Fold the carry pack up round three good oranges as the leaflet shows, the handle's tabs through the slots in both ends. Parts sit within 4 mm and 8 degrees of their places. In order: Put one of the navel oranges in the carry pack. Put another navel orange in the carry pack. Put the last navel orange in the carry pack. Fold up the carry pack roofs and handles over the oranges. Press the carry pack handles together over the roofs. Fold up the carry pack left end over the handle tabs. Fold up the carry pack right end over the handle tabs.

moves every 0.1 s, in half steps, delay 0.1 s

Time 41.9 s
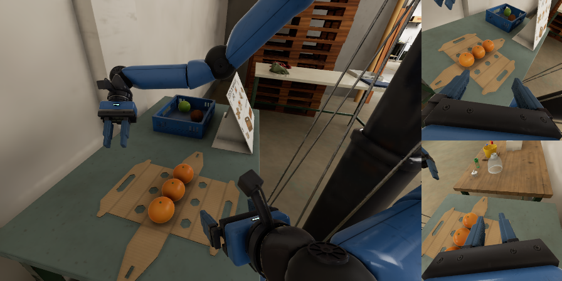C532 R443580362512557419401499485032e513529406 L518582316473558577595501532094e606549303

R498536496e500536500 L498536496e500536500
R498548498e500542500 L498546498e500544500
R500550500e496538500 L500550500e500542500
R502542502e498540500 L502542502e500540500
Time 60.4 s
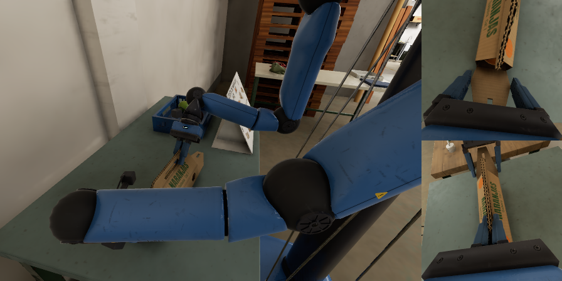C532 R483602373480573434404500529010e574571404 L469615328517582555595500470087e537548298

L505490520518500493500
L502498510
hold
L500500502502500500500
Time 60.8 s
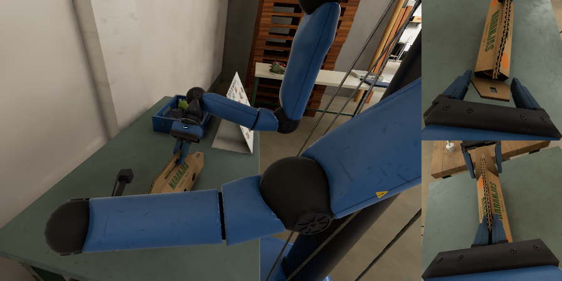C532 R483602373479573434404500529010e574571404 L470613331519577561595500470087e536547297

hold
hold
R500506500 L500500504502500500500
R500508500 L502500508504500498500
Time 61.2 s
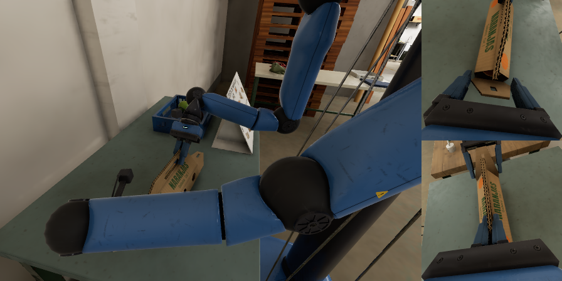C532 R483602373480573434404500529010e574571404 L470613331519576562595500470087e536547297

R500510500 L504498512506500498500
L505498516506500498500
R500512498 L505500516506500498500
R500512496 L505500516506500498500
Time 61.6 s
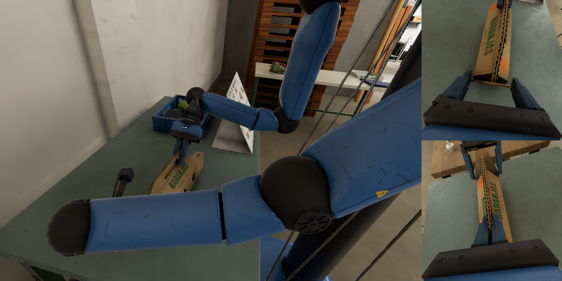C532 R483603373480573434404499529010e573571404 L471613334520574565595500470087e536547298

R500512494 L502502514506500498500
R500514494 L502502514506500498500
R500516494 L502502510
R500520492
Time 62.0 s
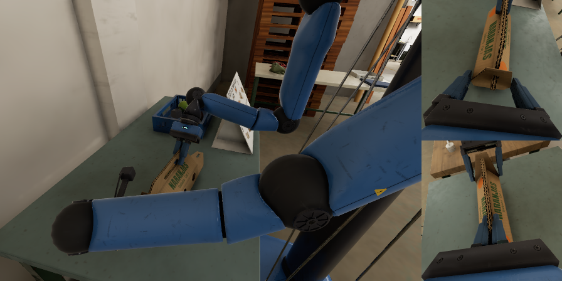C532 R483603373479573434404499529010e573571404 L471613335521572566595500470087e535547298

R500524492
R500524494
R500518496 L500502508
R500510498 L500502504502500500500
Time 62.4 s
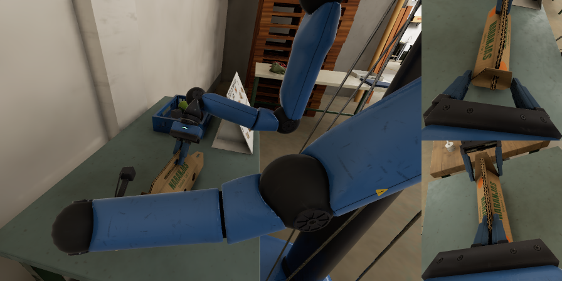C532 R483603373479573435404499529010e573571404 L472613335520572566596500470087e535547298

R502508498
L500502504500500500500
hold
hold
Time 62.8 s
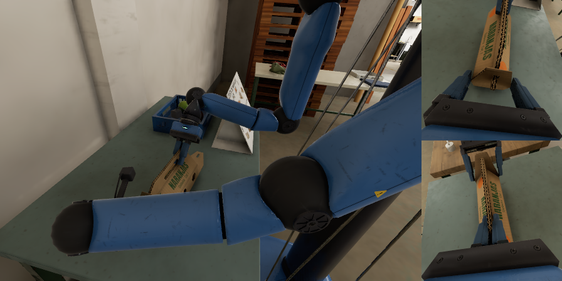C532 R483603373479573435404499529010e574571404 L472613335520572566596500470087e536547298

R502508498500500498514 L500502504500500500510
hold
hold
hold
hold
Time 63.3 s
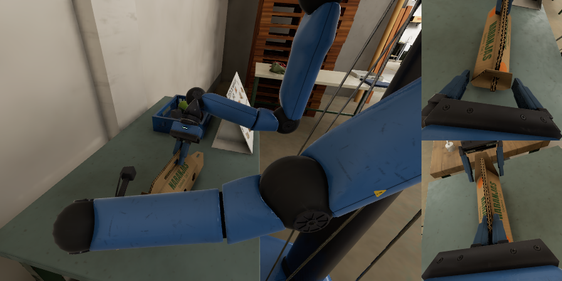C532 R483604373480573435404500529024e574571404 L472613336521572566595500470094e536548298

hold
R509496524508500498540 L502486504502500500500
R522490567522500493540 L507464518
R529496593532500491540 L513452536502500498500
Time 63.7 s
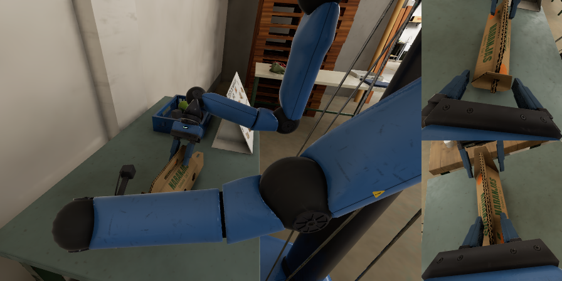C532 R486603382482580443404500529060e574571403 L472608338521571567596500470094e538549299

R531512595534500489540 L518456553
R527536583536500489530 L520462561502500500460
R522560569536500489500 L520462563502500500460
R518572557536500489500 L516472547500500500460
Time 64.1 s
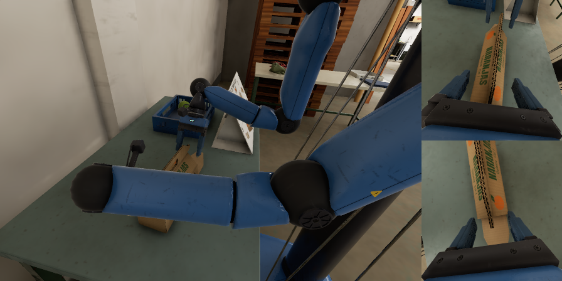C532 R491610397488592462404500529084e575571403 L476600350521571568596500471090e543553304

R516572549534500489500 L507488520500500500460
R513556536526500491500 L502498504502500500460
R507530520514500496500 L500500498502500500460
R502510508 L500500498500500500460
